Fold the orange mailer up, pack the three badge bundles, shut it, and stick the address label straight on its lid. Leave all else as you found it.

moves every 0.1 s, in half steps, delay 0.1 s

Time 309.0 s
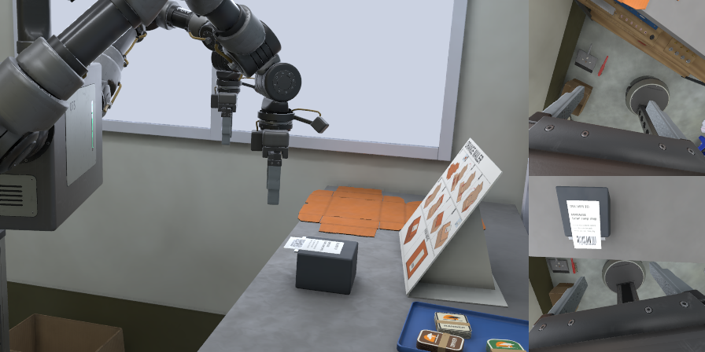C512 R508570556500600500501500400110e466468514 L479567686500600500501500400110e421481701

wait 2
L497500499
L494502496496498500500
L490506494493498499500
L489508490491496500500
L485510487489496501500
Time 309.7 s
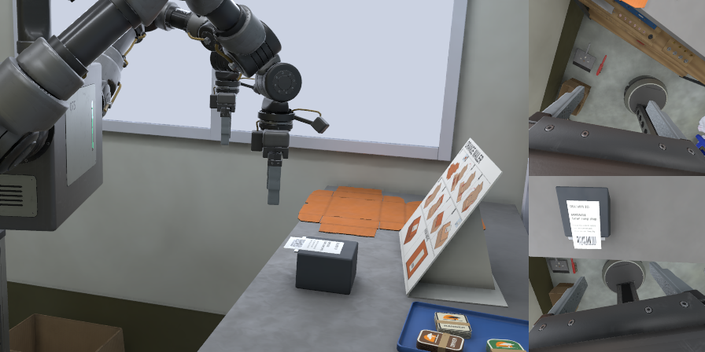C512 R509571556500600500501500400110e466468514 L478567686500600497502497400110e419482703

L482512484485496501500
L479514479480496501500e475544532
L477516475479496501500e474550534
L475518470477496502500e473554533
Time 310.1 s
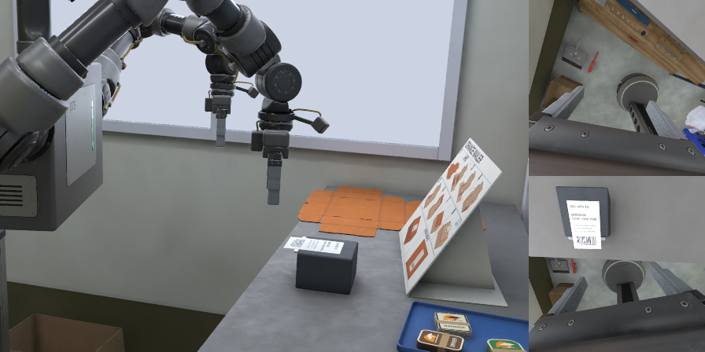C512 R509571556500600500501500400110e466468514 L475570683500599487505487401110e415488707

L474518464474496501500e473562533
L475518457472496502500e473568533
L474518450470498501500e475576532
L474518446468500502500e477586531
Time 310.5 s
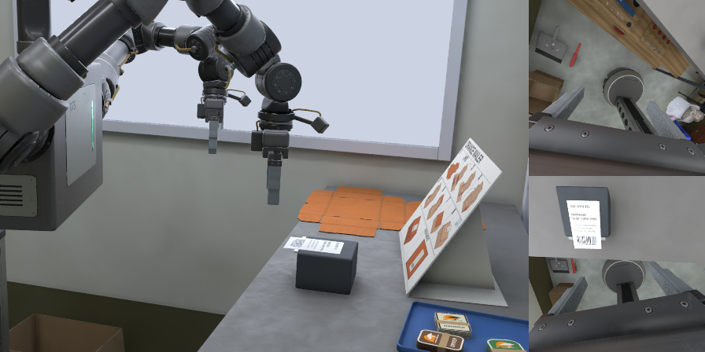C512 R509571556500600500501500400110e466468514 L469574674500595468508468406110e409504716

L473514440467502500500
L474512432465504501500
L476508425463506502500
L478504422461508503500
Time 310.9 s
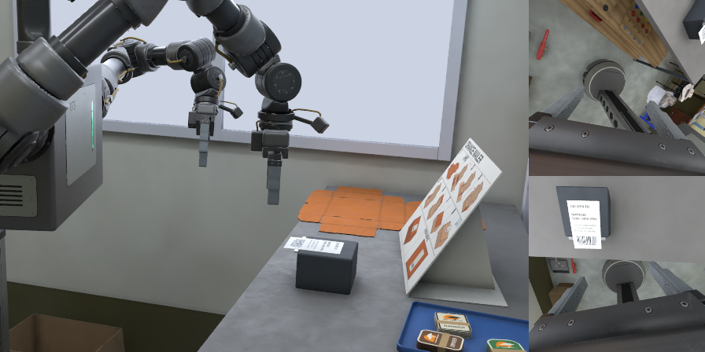C512 R508571556500600500501500400110e466468514 L465576664499586449507449414110e406519720

L479502415461512501500e511616504
L482498411461516501500e523620493
L486494409462518500500e540618486
L493488406464520499500e557616475
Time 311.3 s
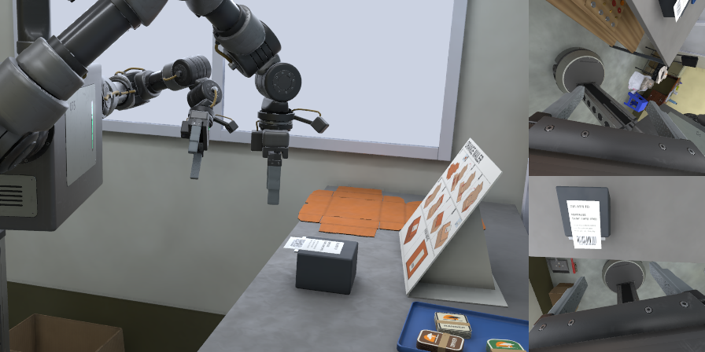C512 R508570556500600500501500400110e466468514 L460577647494570428502428430110e408542721

L502488411472522498500e565594469
L515490424480520496500e574562469
L525494437489516496500e573534472
L531496448496512495500e568512476
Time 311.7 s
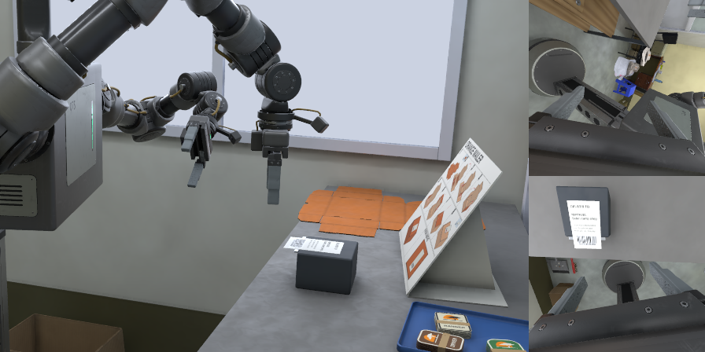C512 R509570556500600500501500400110e466468514 L461575629483554418491416446110e421561715

L532496451502512495500e571494477
L531498454504512494500e571484477
L531498454506512493500e572478475
L531498454510510493500e571472473
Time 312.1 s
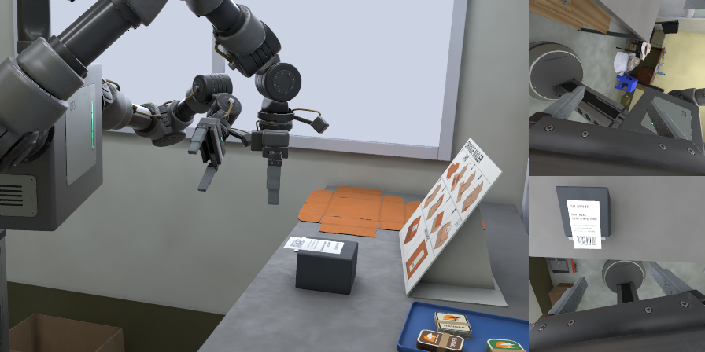C512 R509571556500600500501500400110e466468514 L468574618477555420483417448110e440560708

L530496455512510492500e571460473
L528498460514512491500e569452472
L528498465517512490500e565446469
L527500469520510491500e561434469
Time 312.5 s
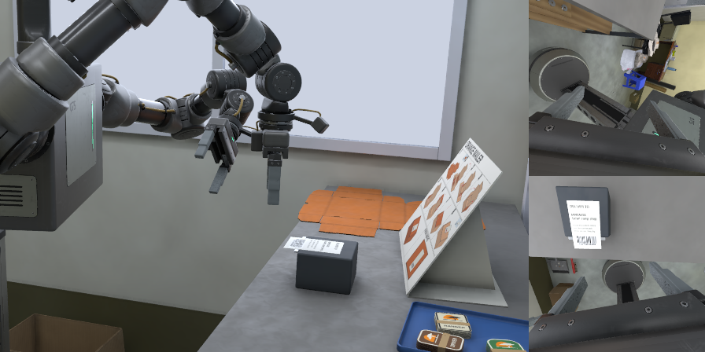C512 R509571556500600500501500400110e466468514 L474574609473563427474422443110e454551702

L528500476522508490500e554428470
L529500482523506489500e545422470
L530498488524504486500e538422469
L531498496526502485500e532416469
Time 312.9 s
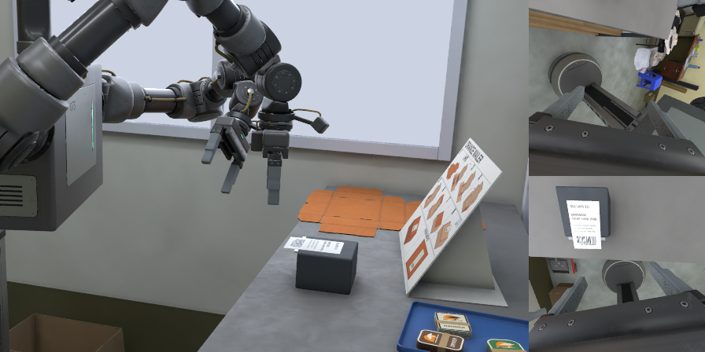C512 R509571556500600500501500400110e466468514 L479574605475575439465434433110e464536696

L532498502526502485500e527418467
L533496509526500485500e518416469
L536494516528498484500e513416472
L537490522528496484500e507418472
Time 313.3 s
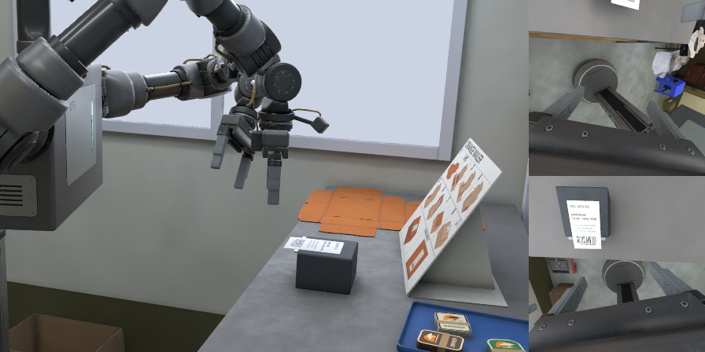C512 R509571556500600500501500400110e466468514 L486574606483587454459452423110e468519690

L534488526528494484500e501418473
L534486530526494485500e494420474
L534482535525492483500e489422477
L535480536524492484500e485428478
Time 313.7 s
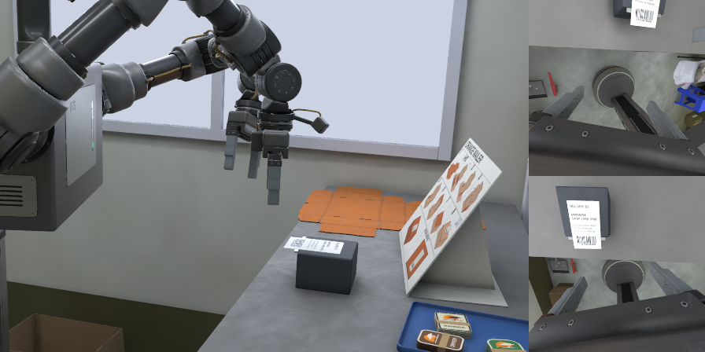C512 R509571556500600500501500400110e466468514 L492572610492595469458469415110e468507686

L532478540522492485500e483434479
L530476539520492486500e482440480
L527476538518492487500e480444481
L524476537518492487500e480450481
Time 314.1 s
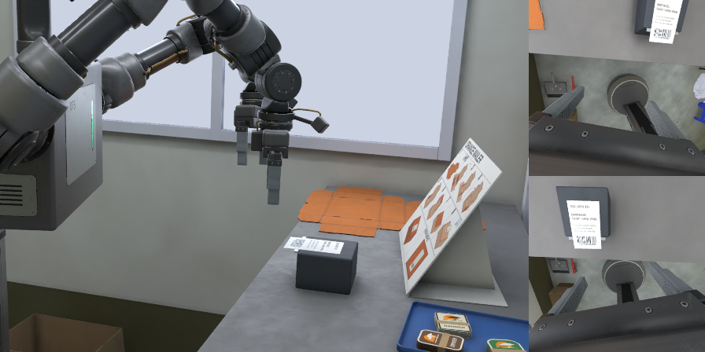C512 R509571556500600500501500400110e466468514 L500567619505599485461488409110e464491681

L521476534516492488500e481456483
L518476533513492490500e481462487
L516478528512492492500e483468488
L512482525510494493500e486474489
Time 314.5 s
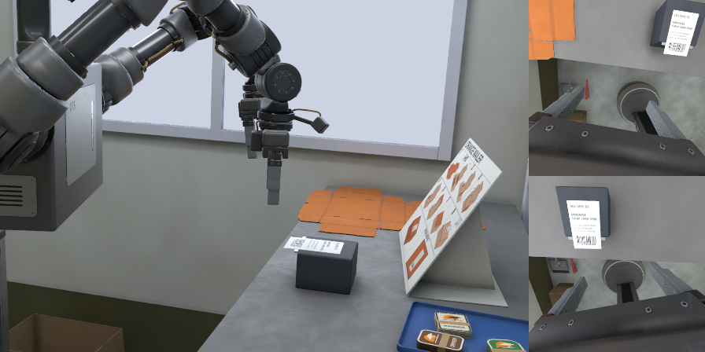C512 R509570556500600500501500400110e466468514 L504562626513599496466500406110e460483678

L509486520508496494500e489478492
L507488514505496496500e491484495
L503492507503498496500e496490495
L502498504
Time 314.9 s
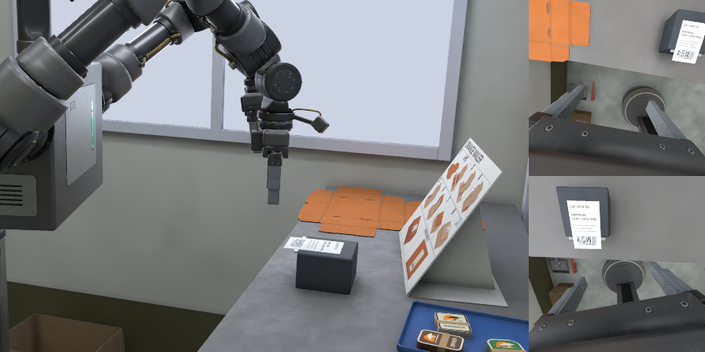C512 R509570556500600500501500400110e466468514 L506560629516599501469506405110e458480677

hold
L500500500
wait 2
B500500501
B500500506
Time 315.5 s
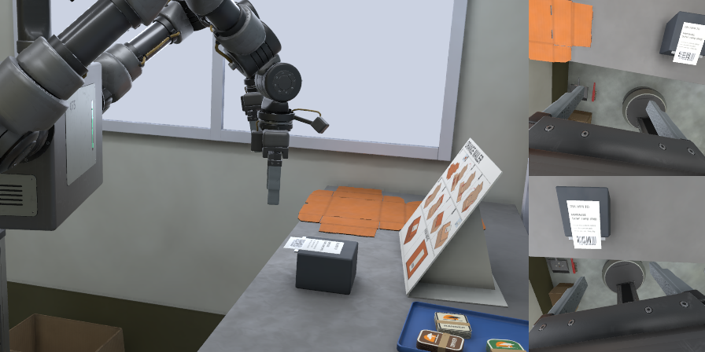C512 R509571556500600500501500400110e466468514 L506559630517599501469507405110e458480677

B500500516
B500500527
B500500537
L498500505 B500500546
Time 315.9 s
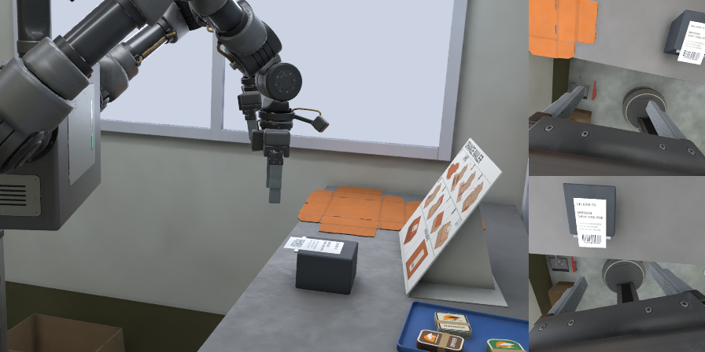C512 R509571561500600500505500400110e468468517 L503559634517599502473507404110e453480680

R499500503 B500500555
B500500562
L498500501 B500500569
R498498501 L496500502500498500500 B500500573
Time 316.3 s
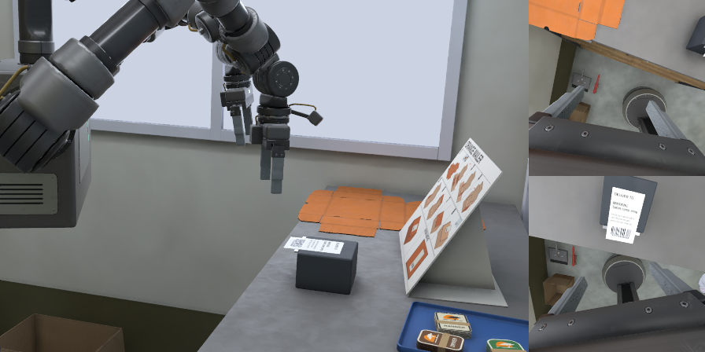C512 R507571583500600500523500403110e475468536 L488559655516599505490507401110e427480692

R498498501 B500500578
B500500582
R498500501 B500500584
B500500585
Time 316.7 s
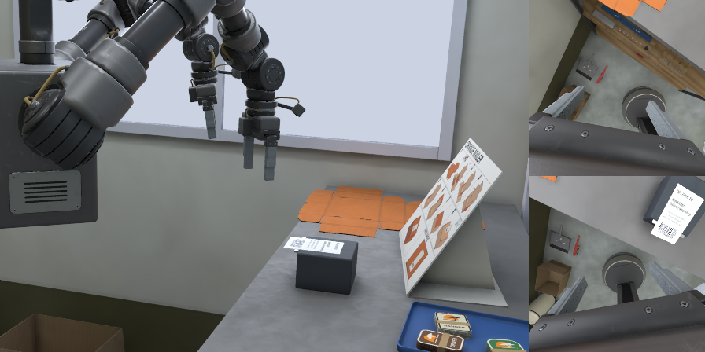C512 R498570611500600500544500410110e478468558 L464559677515599509514507401110e396480699

B500500585
B500500581
B500500579
B500500575
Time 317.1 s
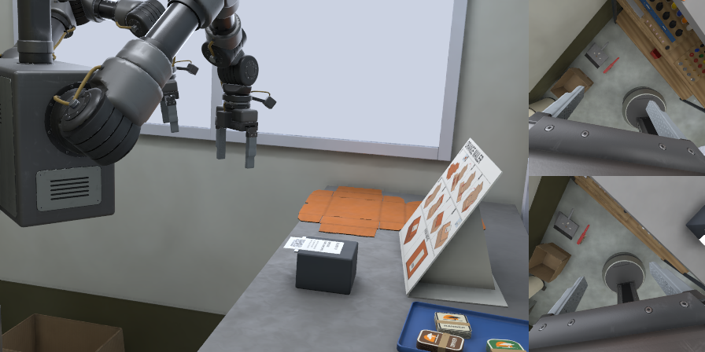C512 R485571634500600500562500422110e477468575 L438559691513599512534507406110e370480699

B500500569
B500500562
B500500553
L504498498 B500500545
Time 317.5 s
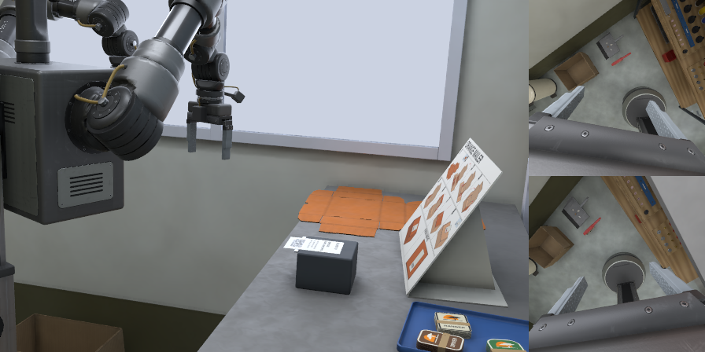C512 R466571655500600500578500437110e471468597 L407559700510599514554507416110e338480692

B500500537
R504500498 B500500527
L502500499 B500500516
R503500496 L504500498 B501500506
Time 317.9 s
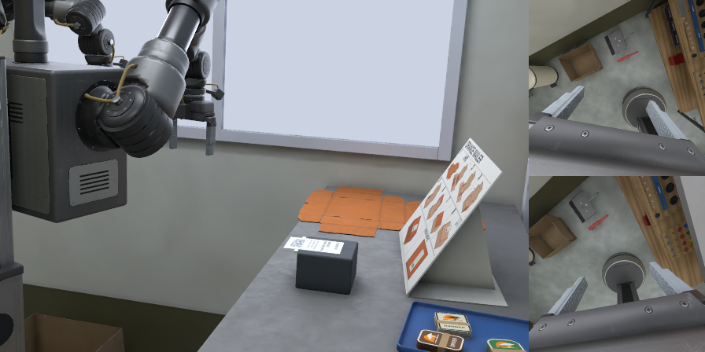C512 R457571662500600500583500445110e468468604 L394559702509599515562507421110e328480688

R503500496 L506500499501502502500 B506500501
L504500500 B515500499
B527500499
B538500499
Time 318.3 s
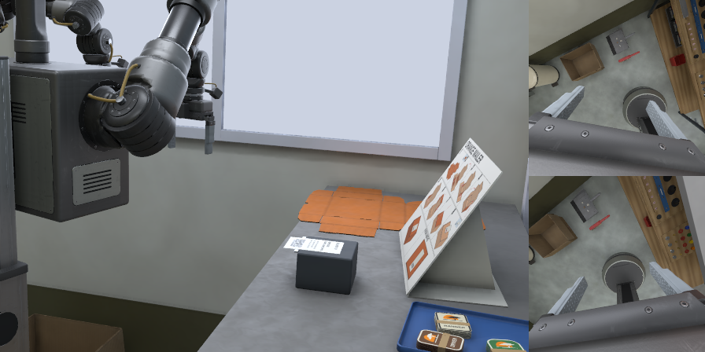C512 R458570664500600500584500446110e470468607 L395559703508598516562507422110e329479690

B547500500
B555500500
B561500500
B565500499
